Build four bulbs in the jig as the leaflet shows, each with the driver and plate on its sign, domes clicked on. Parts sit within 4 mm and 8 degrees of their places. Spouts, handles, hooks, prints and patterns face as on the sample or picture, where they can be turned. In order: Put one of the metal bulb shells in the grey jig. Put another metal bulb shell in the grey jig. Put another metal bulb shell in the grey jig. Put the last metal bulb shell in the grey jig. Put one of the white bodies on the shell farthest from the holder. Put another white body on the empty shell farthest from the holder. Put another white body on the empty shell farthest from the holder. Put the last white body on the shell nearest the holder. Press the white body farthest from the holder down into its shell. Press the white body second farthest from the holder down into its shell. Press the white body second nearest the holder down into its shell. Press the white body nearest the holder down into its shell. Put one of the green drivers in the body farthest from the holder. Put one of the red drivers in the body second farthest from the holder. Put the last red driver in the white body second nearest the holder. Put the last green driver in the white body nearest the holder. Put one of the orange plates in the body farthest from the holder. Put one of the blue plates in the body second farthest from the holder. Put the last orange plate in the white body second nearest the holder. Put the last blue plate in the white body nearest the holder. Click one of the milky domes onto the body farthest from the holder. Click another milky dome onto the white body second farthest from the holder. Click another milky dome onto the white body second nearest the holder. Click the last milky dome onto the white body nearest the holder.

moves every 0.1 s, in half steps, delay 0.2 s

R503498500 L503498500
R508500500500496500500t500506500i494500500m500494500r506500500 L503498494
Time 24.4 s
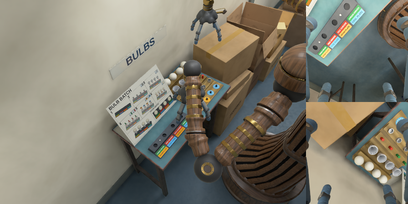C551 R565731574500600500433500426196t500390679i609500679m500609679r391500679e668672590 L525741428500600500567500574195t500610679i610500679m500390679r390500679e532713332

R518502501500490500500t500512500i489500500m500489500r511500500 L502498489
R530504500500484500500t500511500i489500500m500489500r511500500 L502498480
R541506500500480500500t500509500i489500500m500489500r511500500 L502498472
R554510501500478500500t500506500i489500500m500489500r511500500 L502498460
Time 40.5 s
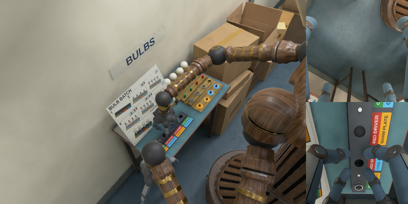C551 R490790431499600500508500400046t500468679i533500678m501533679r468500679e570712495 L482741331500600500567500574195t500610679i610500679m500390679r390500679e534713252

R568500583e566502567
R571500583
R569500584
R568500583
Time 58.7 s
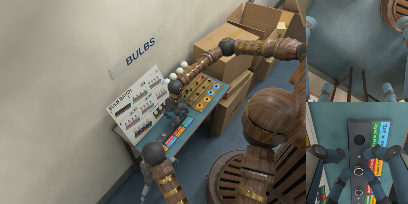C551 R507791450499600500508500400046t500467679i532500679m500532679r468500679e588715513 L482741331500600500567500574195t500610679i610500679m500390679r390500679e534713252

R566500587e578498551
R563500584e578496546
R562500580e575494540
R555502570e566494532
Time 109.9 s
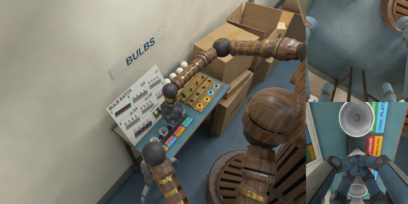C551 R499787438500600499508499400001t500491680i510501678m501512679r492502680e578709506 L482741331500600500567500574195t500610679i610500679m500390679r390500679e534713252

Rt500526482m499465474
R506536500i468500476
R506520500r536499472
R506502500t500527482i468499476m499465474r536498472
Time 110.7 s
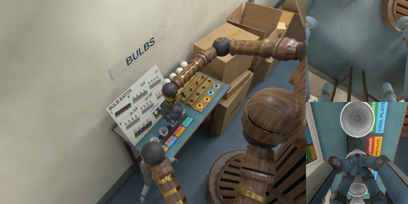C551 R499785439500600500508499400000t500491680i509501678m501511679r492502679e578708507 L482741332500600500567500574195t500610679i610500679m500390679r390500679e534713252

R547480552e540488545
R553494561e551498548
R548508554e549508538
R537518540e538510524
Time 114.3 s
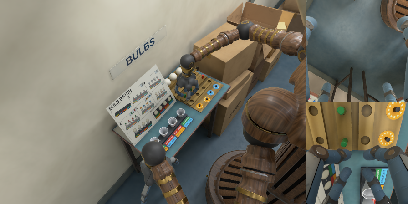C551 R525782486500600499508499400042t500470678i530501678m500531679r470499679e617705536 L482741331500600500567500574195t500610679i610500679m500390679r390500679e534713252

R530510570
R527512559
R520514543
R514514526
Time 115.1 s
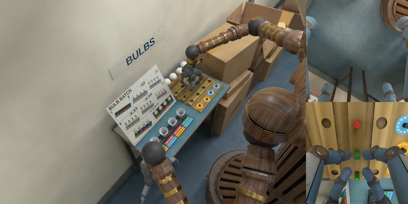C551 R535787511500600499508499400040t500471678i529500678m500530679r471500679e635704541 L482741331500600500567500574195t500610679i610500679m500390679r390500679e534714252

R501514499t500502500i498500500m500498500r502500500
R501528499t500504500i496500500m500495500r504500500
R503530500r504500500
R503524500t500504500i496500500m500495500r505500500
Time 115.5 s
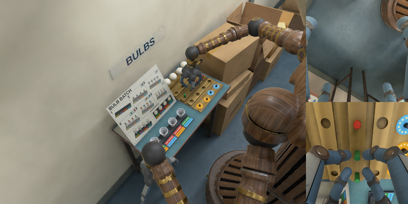C551 R535790511500600500508500400038t500472678i529500678m500529679r471500679e634705541 L482741331500600500567500574195t500610679i610500679m500390679r390500679e534713252

R504516498t500504500i496500500m500495500r505500500
R503508500t500504500i496500500m500495500r505500500
R503502500t500504500i496500500m500495500r505500500
R503500500t500504500i495500500m500495500r505500500
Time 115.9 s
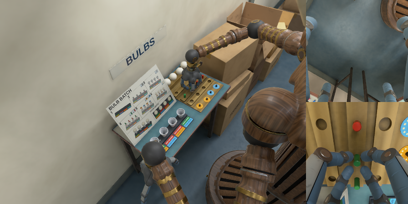C551 R535794511500600500508500400028t500476678i524500679m500524679r476500679e634708540 L482741331500600500567500574195t500610679i610500679m500390679r390500679e534713252

Rt500504500i495500500m500495500r505500500
Rt500504500i495500500m500495500r505500500
Rt500504501i495500500m500494500r505500500
Rt500504501i495500500m500494500r506500500
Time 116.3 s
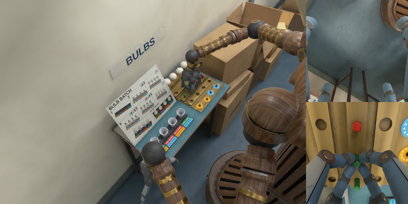C551 R535795511500600500508500400016t500482678i519500679m500518679r482500679e634708540 L482741331500600500567500574195t500610679i610500679m500390679r390500679e534714252

Rt500499500i497500500m500499499r501500499
Rt500503497i495500497m500494496r506500496
Rt500506496i491500494m500490494r510500494
R503488500t500509495i488500492m501487492r513500492e494488503
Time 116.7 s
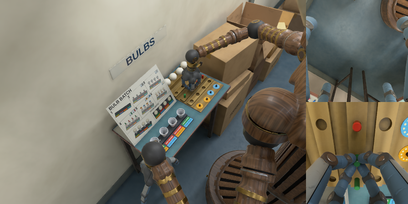C551 R535795511500600500508500400013t500483680i516500680m500515680r484500680e634708540 L482741331500600500567500574195t500610679i610500679m500390679r390500679e534713252

R501474499m500488493r512500493
R498458496i489500494
R495450487
R485448472
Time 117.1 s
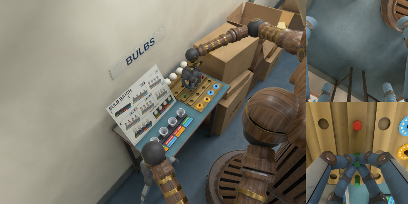C551 R535791510500600500508500400010t500485678i515500678m500514679r486500678e634706541 L482741331500600500567500574195t500610679i610500679m500390679r390500679e534713252

R473454453
R461462433e436486486
R454468421e423486480
R449474414
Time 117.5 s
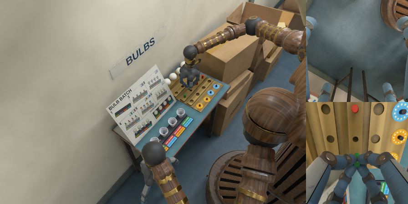C551 R530781502500600500508500400010t500485678i515500678m500514679r486500678e629702541 L482741331500600500567500574195t500610679i610500679m500390679r390500679e534714252

R448480413
R448486410
R448486410e415498456
R448488410e414492452
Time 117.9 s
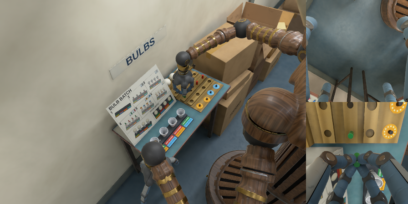C551 R518776483500600500508500400010t500485678i515500678m500514679r486500678e612701535 L482741331500600500567500574195t500610679i610500679m500390679r390500679e534713252

R446488408e418496447
R446488408e422500443
R448488410e423496439
R448488410e426494436
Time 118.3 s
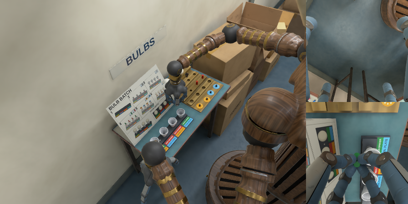C551 R506773463501600500508500400010t500485678i515500678m500514679r486500678e593700524 L482741331500600500567500574195t500610679i610500679m500390679r390500679e534713252

R446488411e427492432
R448488410e430492426
R448488410e434492421
R448490410e438494417
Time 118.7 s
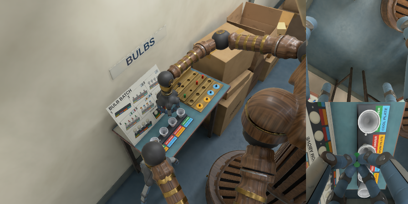C551 R493771443501600500508500400010t500485678i515500678m500514679r486500678e576698510 L482741331500600500567500574195t500610679i610500679m500390679r390500679e534713252

R448492410e441490414
R449494411
R449498417
R458506428
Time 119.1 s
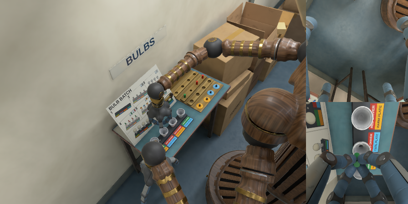C551 R481769422501600500508500400010t500485678i515500678m500514679r486500678e562696492 L482741331500600500567500574195t500610679i610500679m500390679r390500679e534713252

R467512442
R478518463e483498451
R488522481e491500469
R497514494e495508482
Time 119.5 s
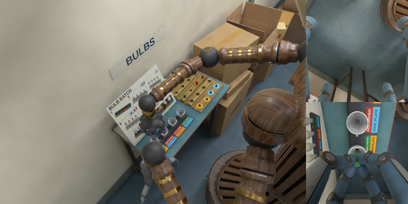C551 R472772407501600500508500400010t500485678i515500678m500514679r486500678e554696474 L482741331500600500567500574195t500610679i610500679m500390679r390500679e534713252

R503504500
hold
hold
R504506501
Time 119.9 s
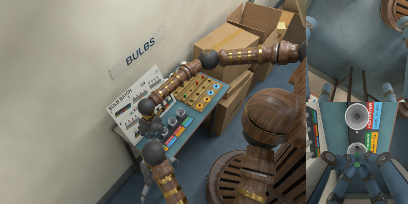C551 R470774405500600500508500400010t500485678i515500678m500514679r486500678e552696470 L482741331500600500567500574195t500610679i610500679m500390679r390500679e534713252

R504516501
R503526503
R504532501
R504530501
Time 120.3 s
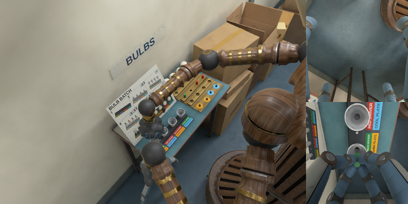C551 R470777406500600500508500400010t500485678i515500678m500514679r486500678e553697470 L482741331500600500567500574195t500610679i610500679m500390679r390500679e534713252

R503522500
R503516500
R503510500
R503504500
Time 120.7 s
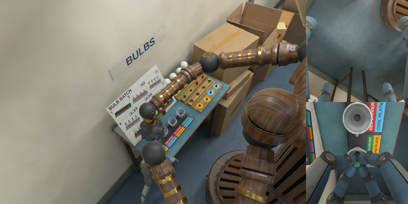C551 R470783406500600500508500400010t500485678i515500678m500514679r486500678e553701469 L482741331500600500567500574195t500610679i610500679m500390679r390500679e534713252

Rm500489495r511500495
hold
hold
R503498500t500504498i494500497m500495497r506500497
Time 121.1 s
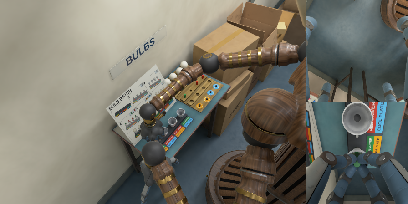C551 R470785406500600500508500400010t500485678i515500678m500514679r486500679e554702469 L482741331500600500567500574195t500610679i610500679m500390679r390500679e534713252

R503500500t500501500i499500500m500500499r500500499
Rt500499500i501500500m500501500r499500500
Rt500498500i502500500m500501500r498500500
R503498500t500498499i502500499m500502499r498500499
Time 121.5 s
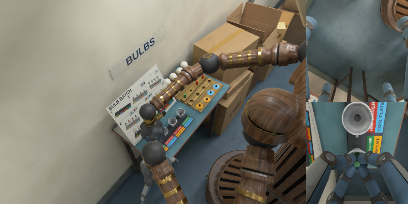C551 R470785406500600500508500400011t500484679i516500679m500515679r485500679e554702468 L482741331500600500567500574195t500610679i610500679m500390679r390500679e534713252

Rt500497499i503500499m500503499r497500499
R503494500t500496500i504500500m500504500r496500500
R503488500t500497500m500505500r496500500
R503484500t500499501
